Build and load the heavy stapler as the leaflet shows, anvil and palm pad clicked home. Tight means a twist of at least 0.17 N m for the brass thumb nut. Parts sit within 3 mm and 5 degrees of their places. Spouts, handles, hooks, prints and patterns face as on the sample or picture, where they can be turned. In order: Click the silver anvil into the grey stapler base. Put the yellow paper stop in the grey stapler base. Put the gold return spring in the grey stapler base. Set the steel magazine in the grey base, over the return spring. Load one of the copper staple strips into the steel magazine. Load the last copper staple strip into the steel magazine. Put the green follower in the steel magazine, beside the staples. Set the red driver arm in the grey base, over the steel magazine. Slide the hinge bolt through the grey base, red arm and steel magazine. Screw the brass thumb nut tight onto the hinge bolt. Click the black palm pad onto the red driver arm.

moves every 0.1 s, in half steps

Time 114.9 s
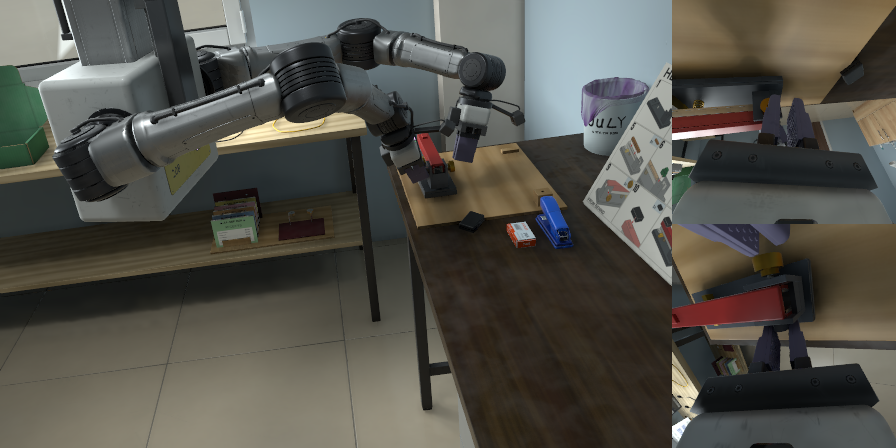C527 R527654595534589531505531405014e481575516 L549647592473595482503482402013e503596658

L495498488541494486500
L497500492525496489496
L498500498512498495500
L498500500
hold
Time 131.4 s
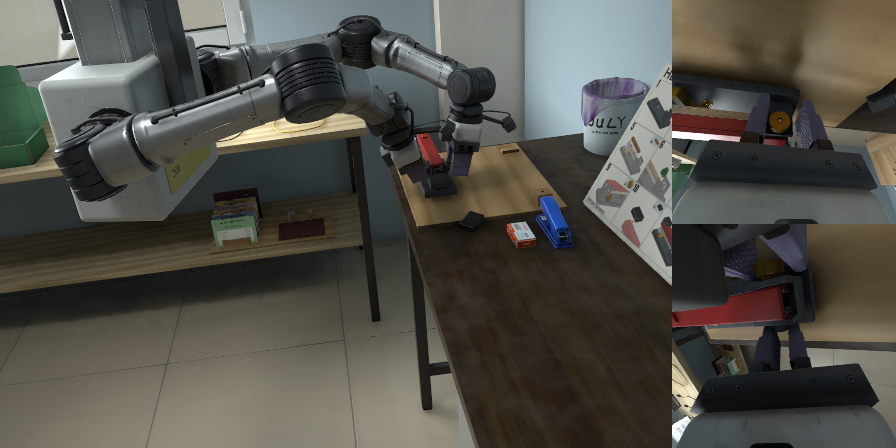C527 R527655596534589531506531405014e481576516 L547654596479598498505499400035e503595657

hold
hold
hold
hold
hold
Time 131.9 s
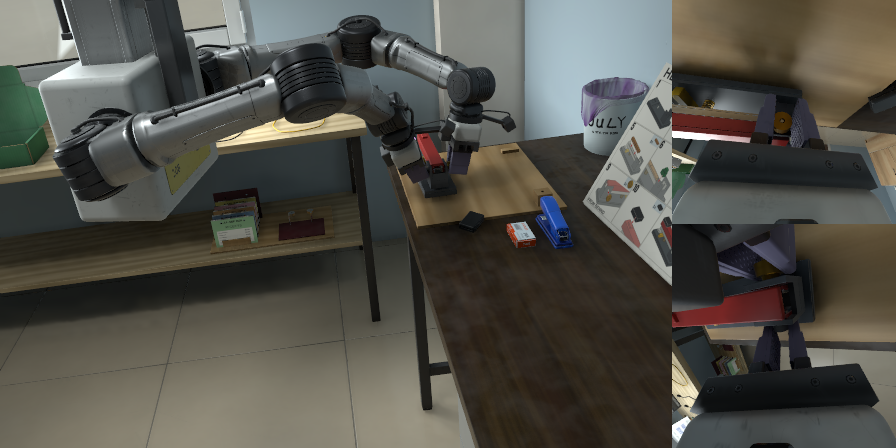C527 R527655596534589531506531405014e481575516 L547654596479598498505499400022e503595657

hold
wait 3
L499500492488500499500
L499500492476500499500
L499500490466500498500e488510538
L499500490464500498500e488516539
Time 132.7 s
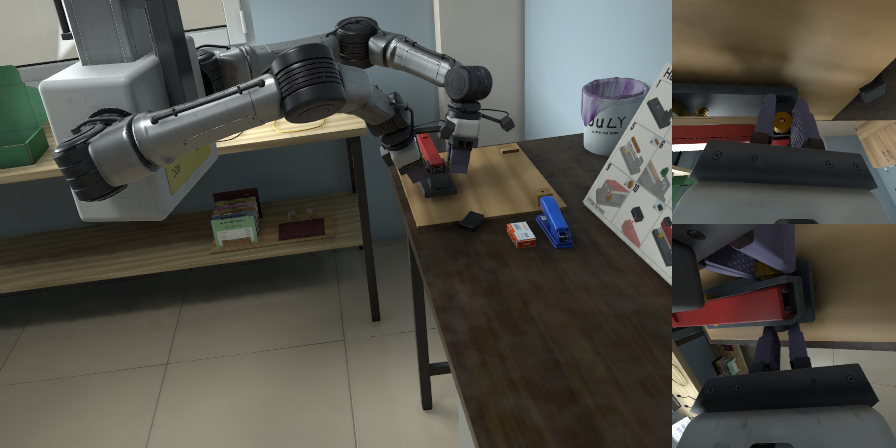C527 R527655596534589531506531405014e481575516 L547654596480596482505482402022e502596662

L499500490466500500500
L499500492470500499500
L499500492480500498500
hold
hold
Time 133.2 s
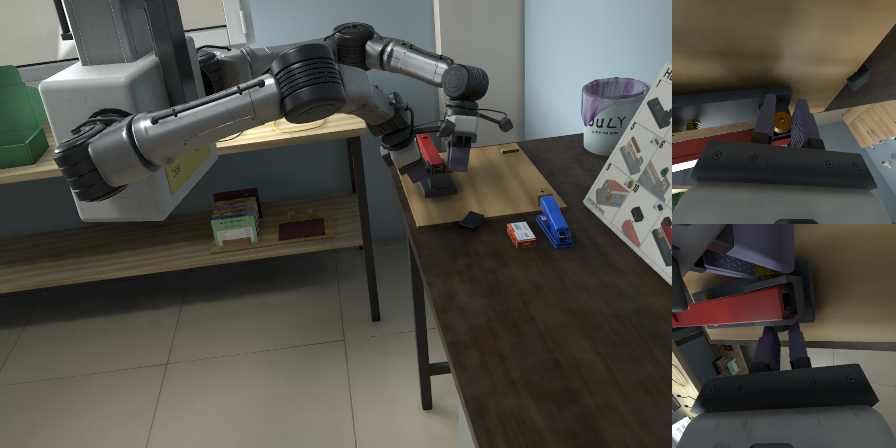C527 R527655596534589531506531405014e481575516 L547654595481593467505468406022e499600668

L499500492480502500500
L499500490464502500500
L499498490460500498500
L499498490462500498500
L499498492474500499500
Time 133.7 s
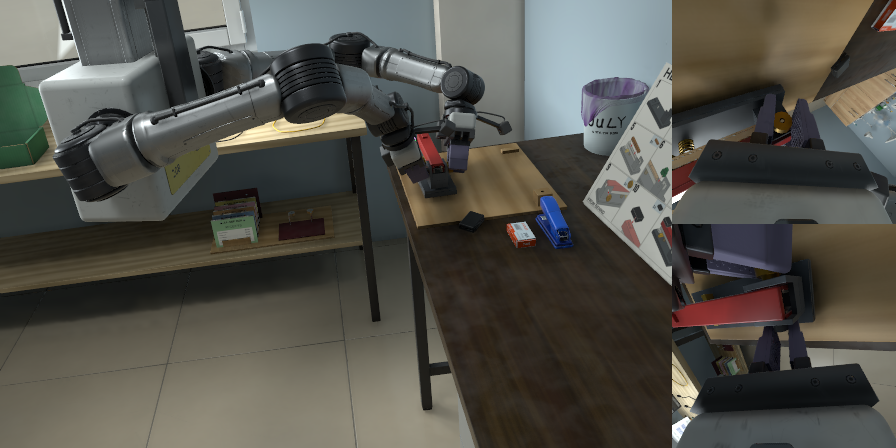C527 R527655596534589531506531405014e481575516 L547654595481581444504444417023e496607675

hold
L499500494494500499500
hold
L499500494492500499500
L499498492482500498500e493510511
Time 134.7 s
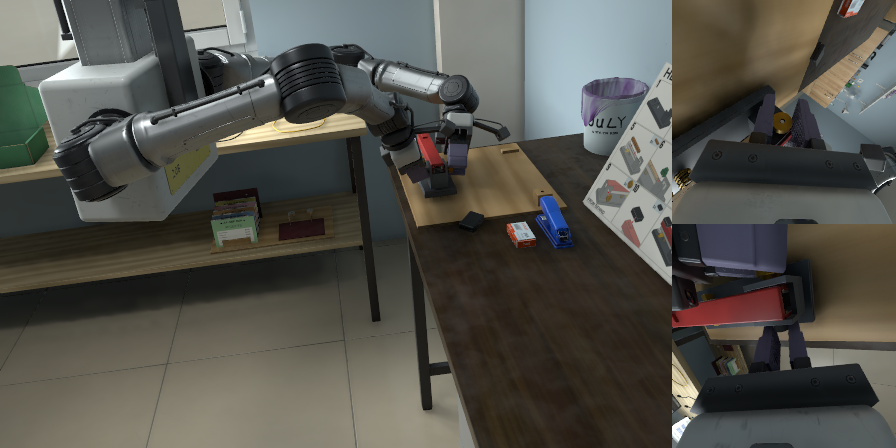C527 R527655596534589531506531405014e481575516 L547653594483563424503423436024e491615680

hold
R498502498 L499498494496500500500
R498498498500500502516 L499498494496500500514
hold
hold
hold
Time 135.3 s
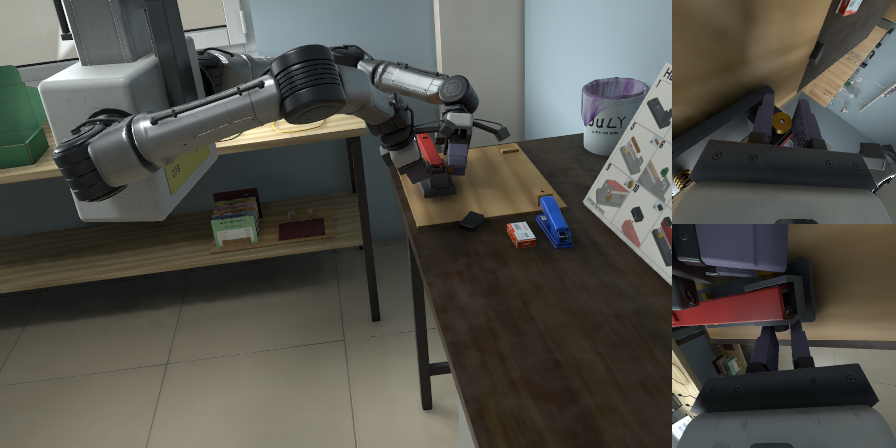C527 R527654596533589531506531405023e481576515 L547653594483562423503423437030e491615680

hold
R500500500 L500502500
R498498500 L500500504
R494482497 L502490516
R489466489 L505474526
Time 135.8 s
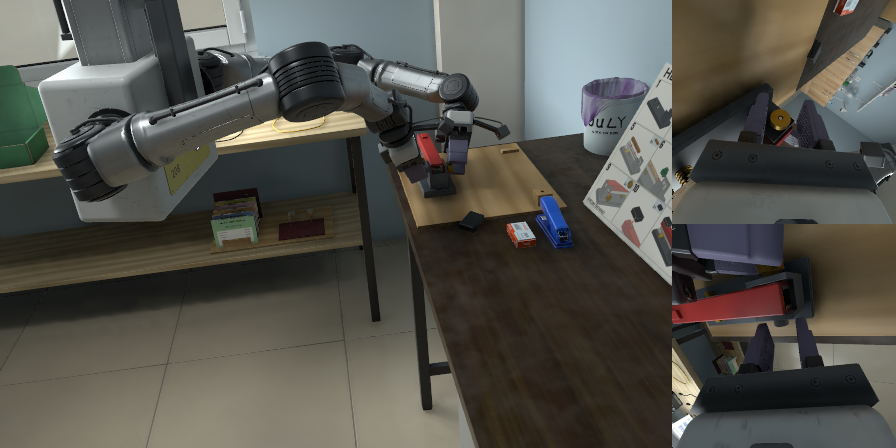C527 R526652595533589531506531405030e481574515 L547651595483561423503422437038e491615681

R480452484498500502500e488460481 L507452523
R467448477494500505500e484450478 L505438510506496501518
R442462462489498511500e481450470 L503448475525480503500
R414482449484496518500 L504470441543464505500
R401490440480496520500e489482477 L502492423551456507500e538424442
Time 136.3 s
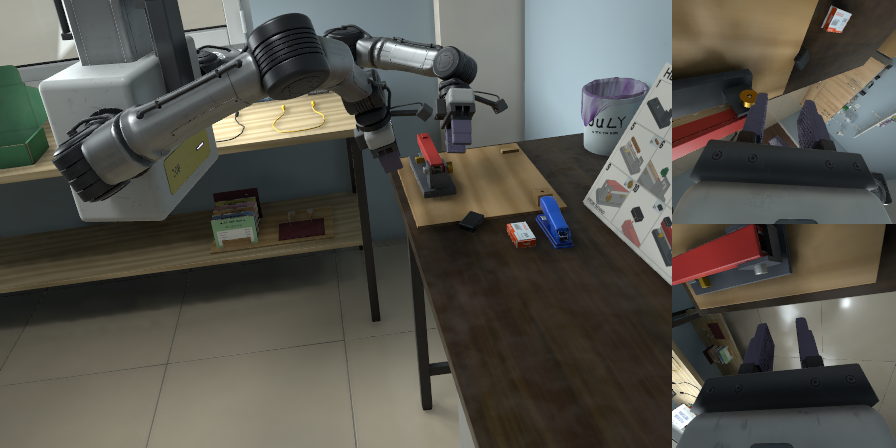C527 R511642585524594523505522403030e476562507 L548640590494577436518438424044e493604679

R399492436480498520500e476460464 L504502421555452508500e542420419
R401492438480498520500e473456469 L504504425557450508500e545424399
R401492440480496520500e475464471 L502504425557448508500e541430377
R403492442482496520500e479472470 L500504426557448508500e531438358
R412492445484496518500e481476474 L498504426557450508500e519454341
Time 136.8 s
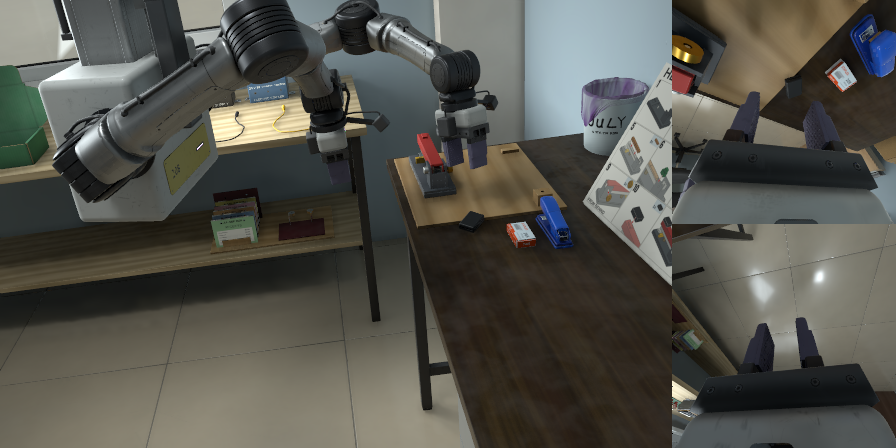C527 R484640569506600506505506400030e470552498 L549641569506599486560485421056e504584649

R433494459485498514500 L496512426555452506500e510480334
R457496472491500511500 L495528432551454507500e497504337
R477500488495500507500 L495556456535470504500e494528384
L498576480514486502500
L500572500504496502500
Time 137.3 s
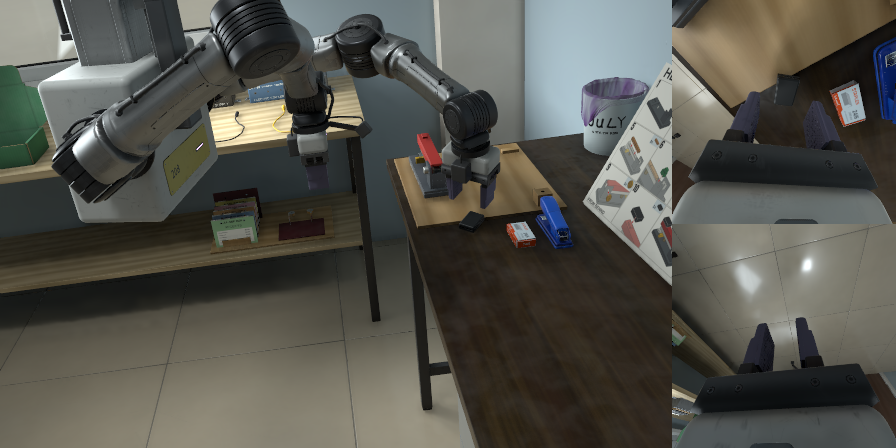C527 R476639564500600500505500400030e467549495 L548654557501598519580511441056e505587615

L500550504
L500524498
hold
hold
L500500502
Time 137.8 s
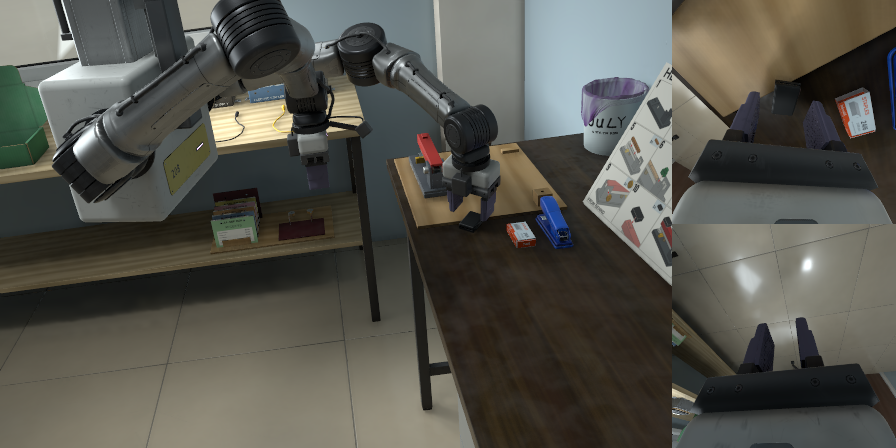C527 R476639564500600500505500400030e467549495 L548659557501598519580510441056e505591614

hold
hold
hold
L500514498500498504500
L500528498501496508500
L498532498499496508500
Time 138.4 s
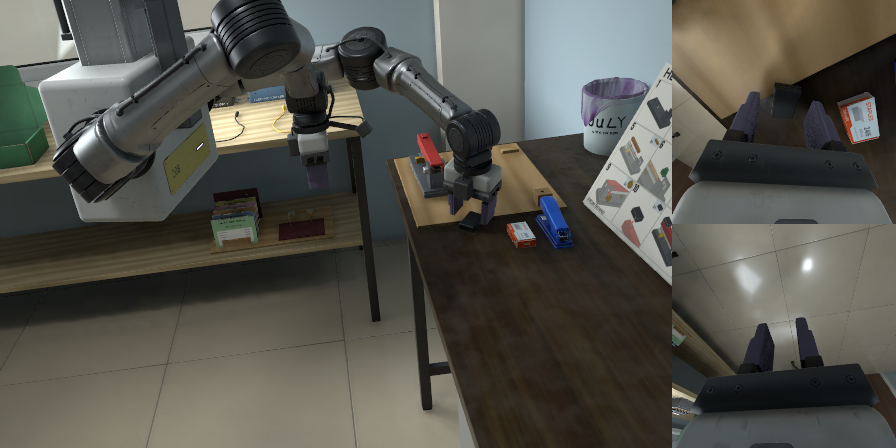C527 R476639564500600500505500400030e467549495 L548662557498598519580513442056e505594613

L500526500
L500516500500500502500
L500506500
hold
L500500500500500500460
L500500500500500500460
L500500500500500500460
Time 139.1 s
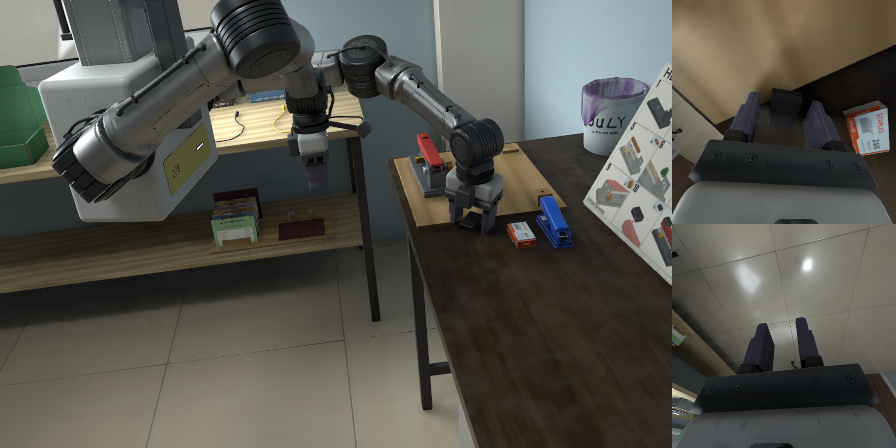C527 R476639564500600500505500400030e467549495 L548665557496598519580515442056e505597612

hold
hold
L500500500500500500460
L500500500500500500463
hold
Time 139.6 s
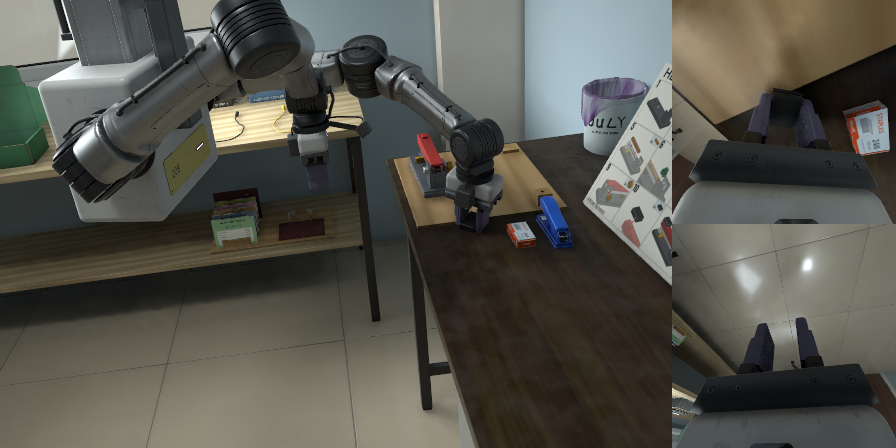C527 R476639564500600500505500400030e467549495 L548665557496598519580515442032e505597612

L500496500
L500482500
L500462500e498468504
L500438502
L499422510500498500500
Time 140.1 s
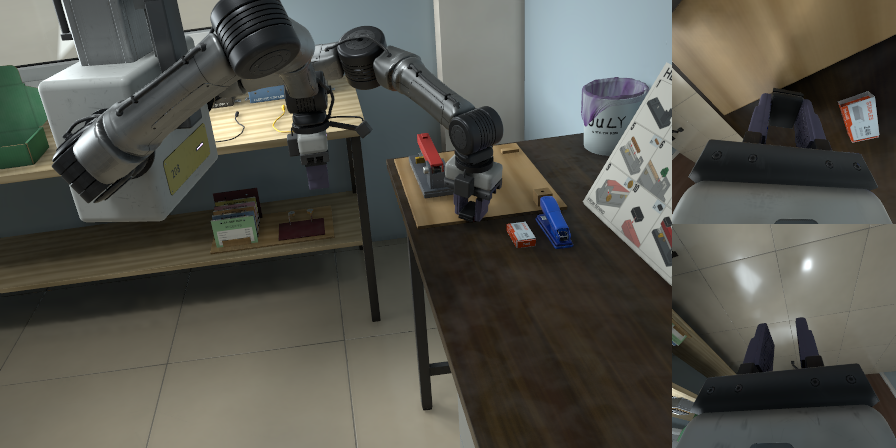C527 R476639564500600500505500400030e467549495 L548657557496598519580514442032e505591613

L494430539498490498500
L487450570496482496500
L484472592494478497500e502460608
L483486600494476499500e496470611
L481492601494474499500e490480612
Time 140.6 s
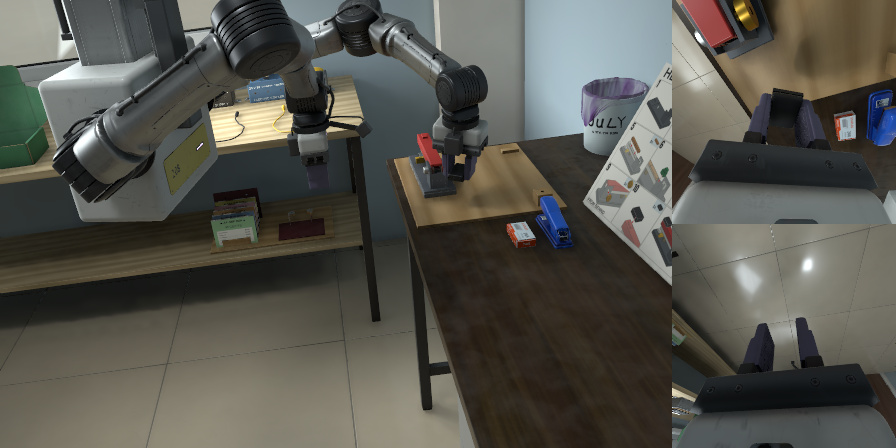C527 R476639564500600500505500400030e467549495 L545645575496599514589510455032e505580636

L480494599494474497500e483484608
L483494600496474496500e475484605
L483494600496474496500
L481492601494474497500
L480492599494476499500
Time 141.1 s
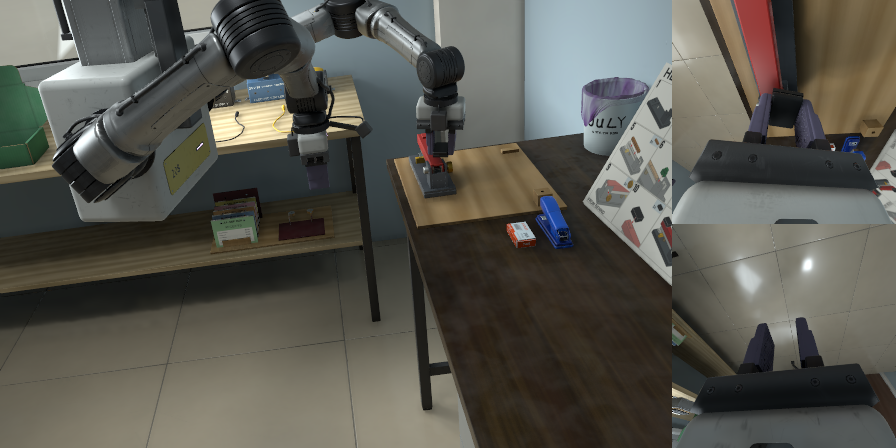C527 R476639564500600500505500400030e467549495 L539643603497600507598504478032e498577666

L482492598494476499500e454498593
L482494598494474497500e449498588
L484492592496476496500
L485494582496480496500
L490500559498486498500
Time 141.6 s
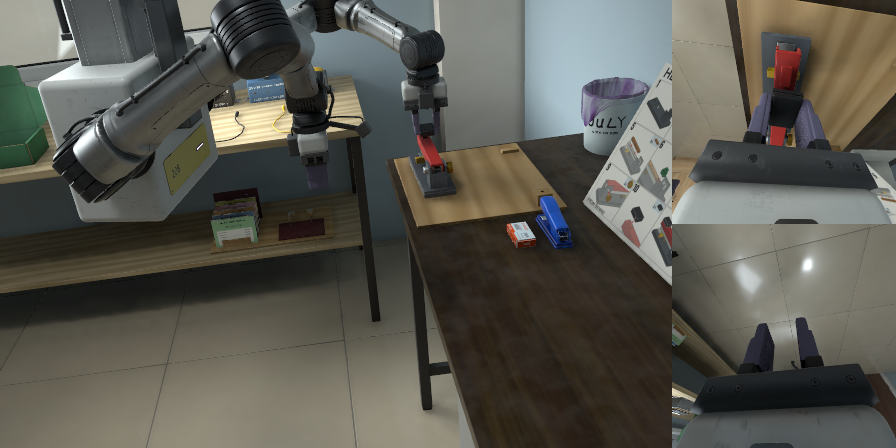C527 R476639564500600500505500400030e467549495 L535641628500600501600500500032e484578689

L494506537498490500500
L498504516
hold
hold
hold
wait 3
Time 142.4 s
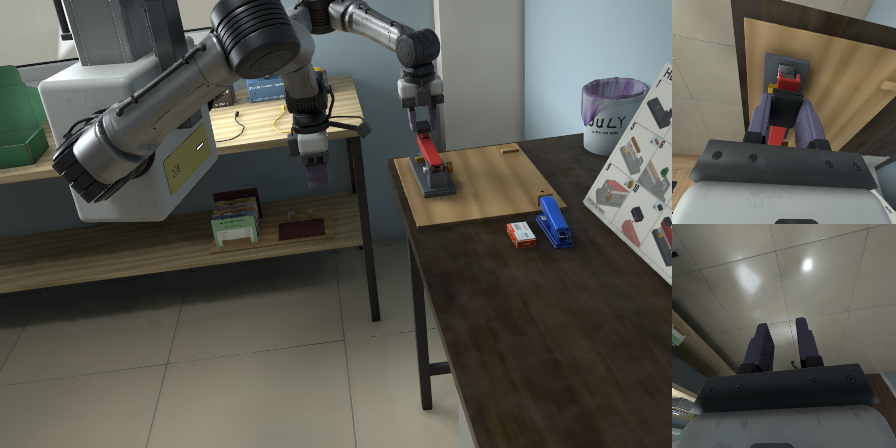C527 R476639564500600500505500400030e467549495 L534642633500600500600500505032e481580693

L500502500503500492500
L500504498508500485500
L500504498512500481500
L500504498512500477500
L500506498510498479500
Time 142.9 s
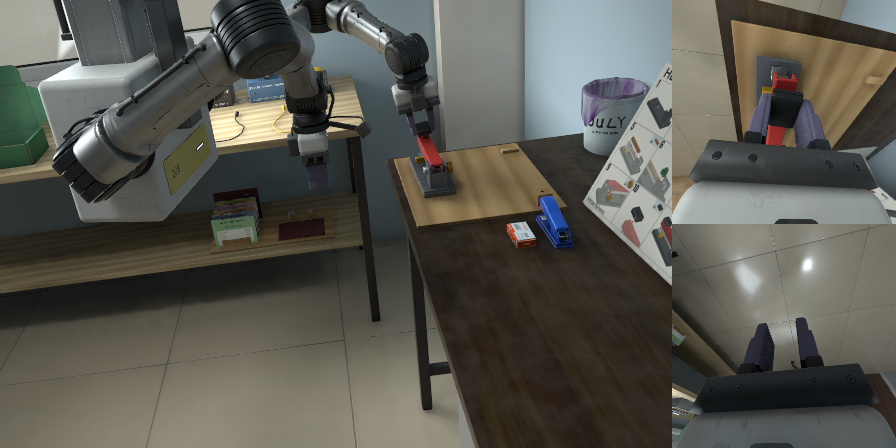C527 R476639564500600500505500400030e467549495 L534643633516598508599484504032e480579694

L498508498506498485500e500492498
L498508500503500494500
L500508502
L502506502
L502502502
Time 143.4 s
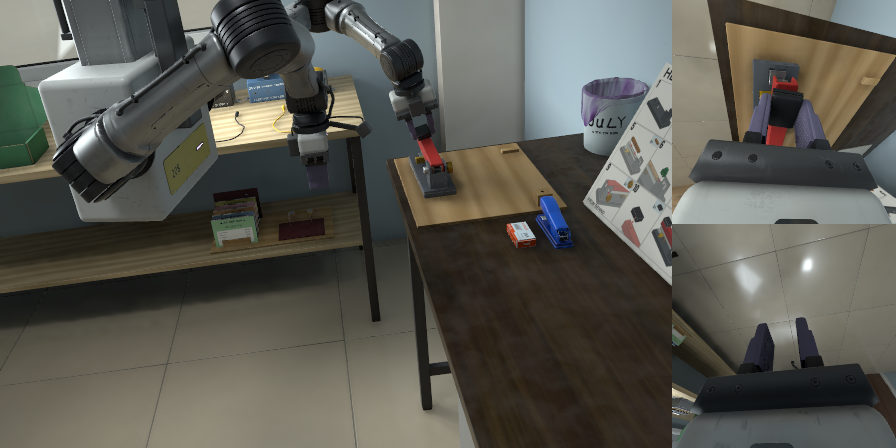C527 R476639564500600500505500400030e467549495 L534645633520597511598479504032e481578693

L504500504
L504500504
L502500504
L502500504
L502502504497500508500
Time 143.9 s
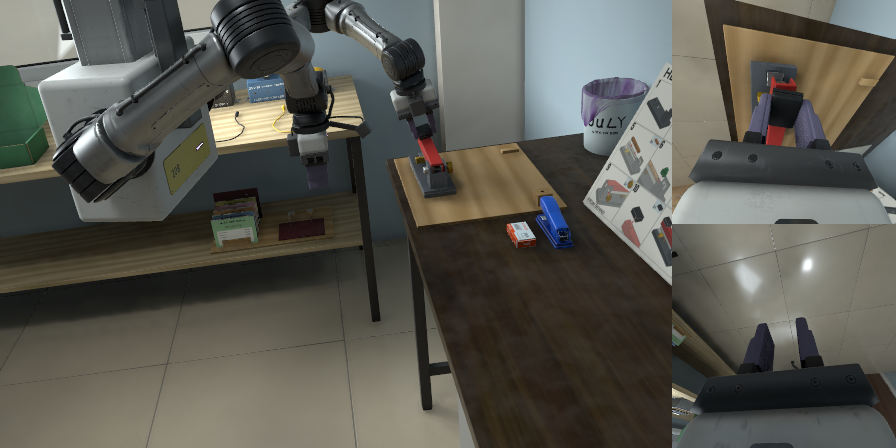C527 R476639564500600500505500400030e467549495 L534645634519598510598480504032e480578694

L502502504492498517500
L502502504490498519500
L502502504490498517500
L500502502493500513500
L498502500495500511500
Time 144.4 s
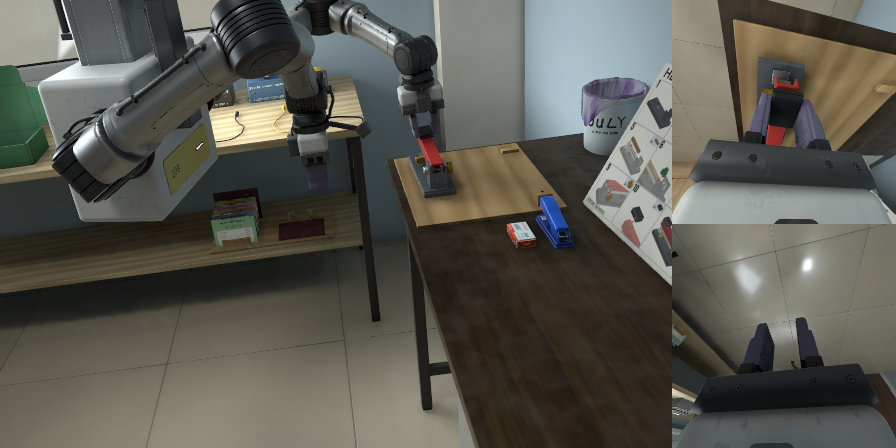C527 R476639564500600500505500400030e467549495 L535646634504600502600495506032e481580693

L498504500497500508500
L498504498497500506500
L498508498
L500510500
L500514500
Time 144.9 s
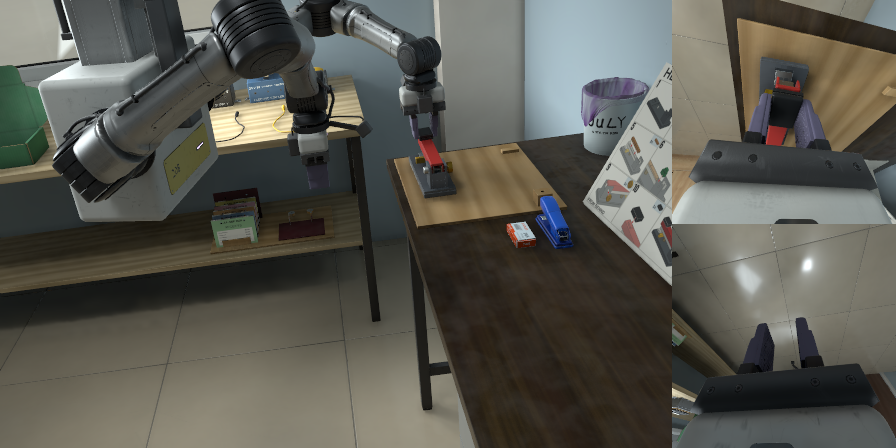C527 R476639564500600500505500400030e467549495 L535647634500600499600500506032e482581693

L498518500
L498522500
L498526500
L496530500
L496534500
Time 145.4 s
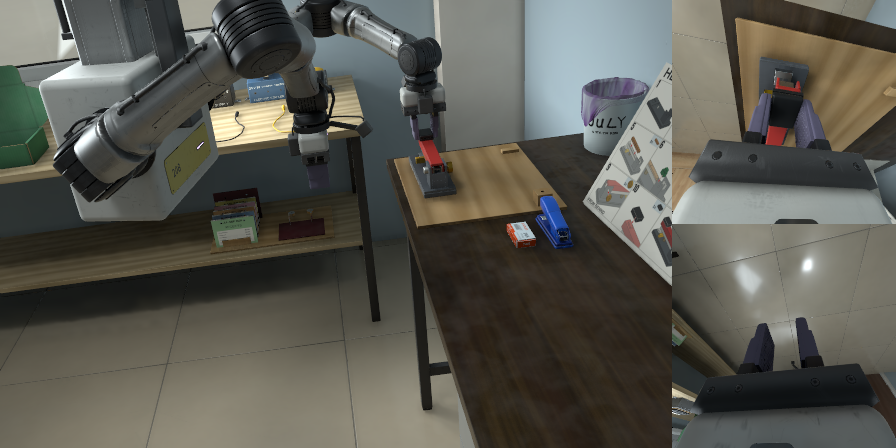C527 R476639564500600500505500400030e467549495 L535647634500600498600500506032e482582693

L496534498504498500500
L496532498
L496524498
L496514498
L496506498
L496500500e500492498
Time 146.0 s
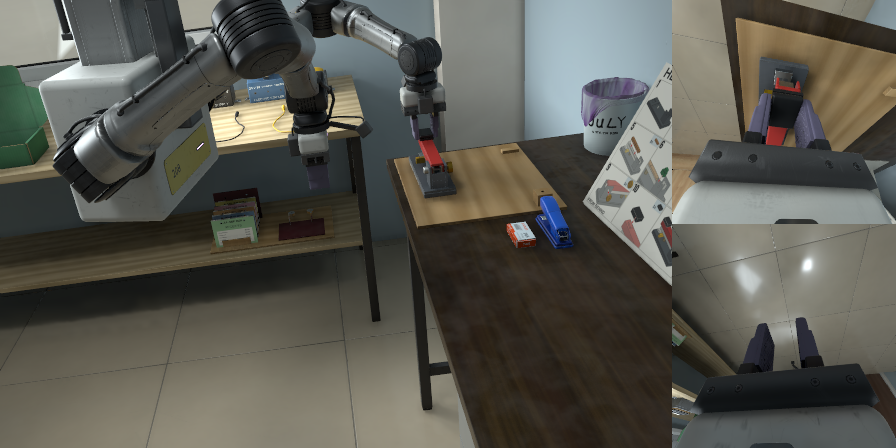C527 R476639564500600500505500400030e467550495 L535647634500600499600500506031e482582693

hold
L498500500
hold
hold
L498500500
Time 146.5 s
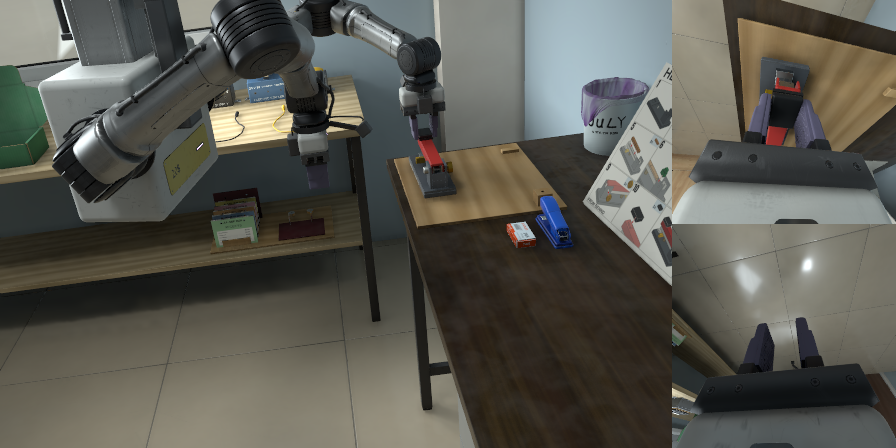C527 R476639564500600500505500400030e467549495 L534647634500600499600500507031e482581693

L498498500500498500510
L498498500
hold
hold
L500498500
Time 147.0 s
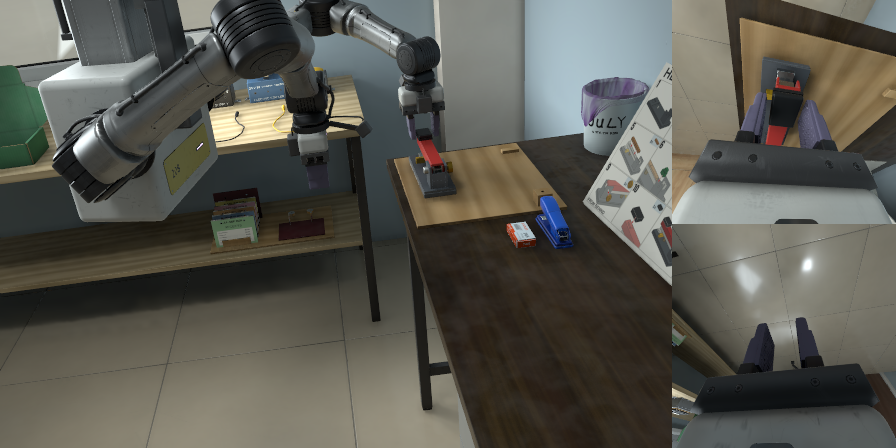C527 R476639564500600500505500400030e467549495 L534647634500600499600500508041e481581693

L500482500
L498462498500500500519
R500500500 L487438493
L471424489
L454428483e479466510
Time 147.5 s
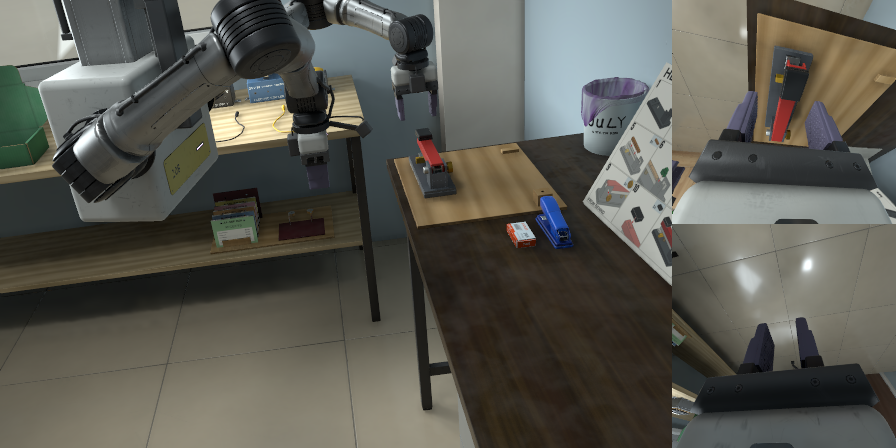C527 R476639564500600500505500400030e467549495 L530632632501600499600499508060e479577695

L443442478
L450458479
L466474486
L485488494
L496496498
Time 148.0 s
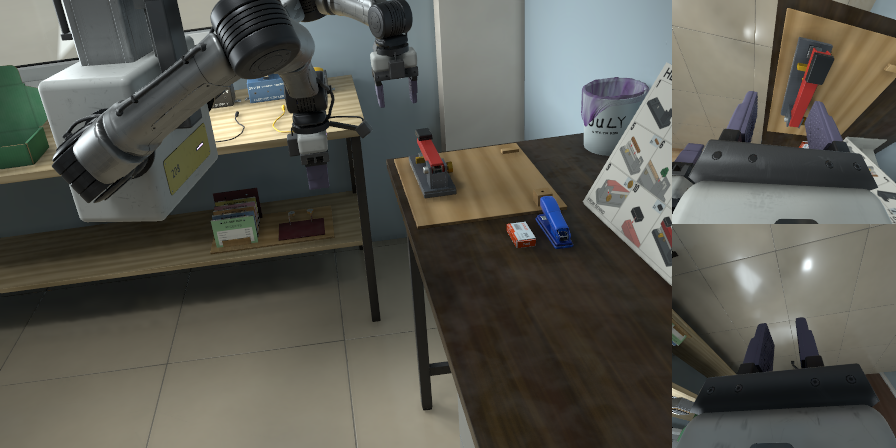C527 R476639564500600500505500400030e467549495 L520624628501600500600500508060e475572696

hold
hold
hold
hold
hold
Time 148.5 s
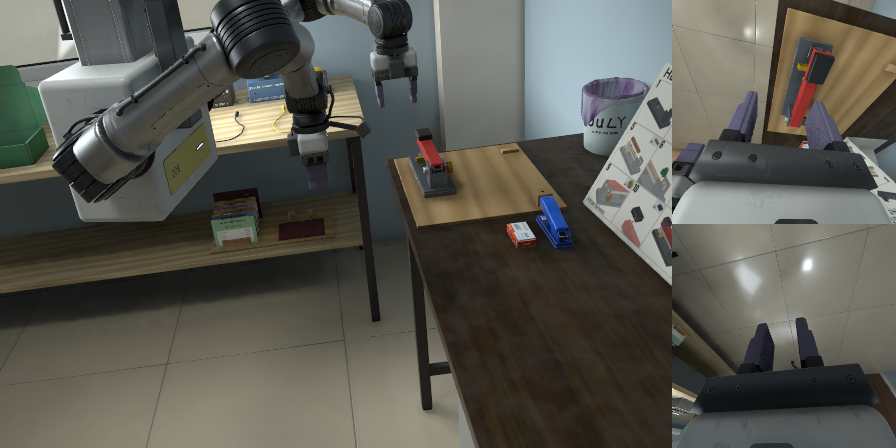C527 R476639564500600500505500400030e467549495 L520624628500600499600500508060e475572696

hold
hold
hold
hold
hold
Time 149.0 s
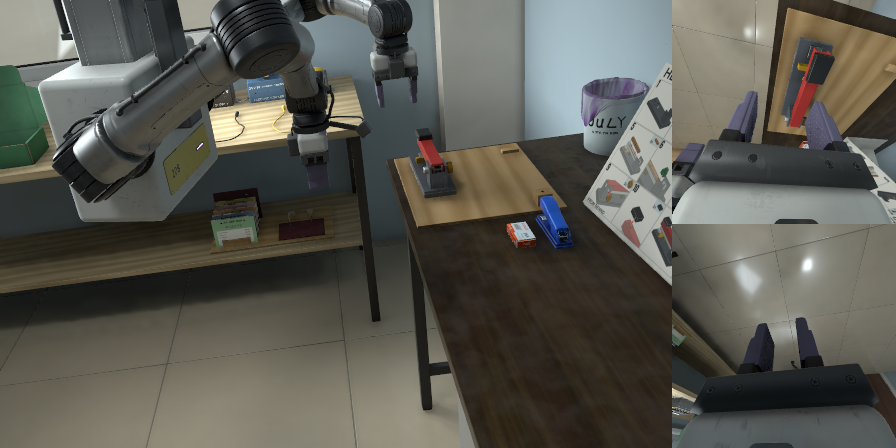C527 R476639564500600500505500400030e467549495 L520624628500600499600500508060e475572696

done
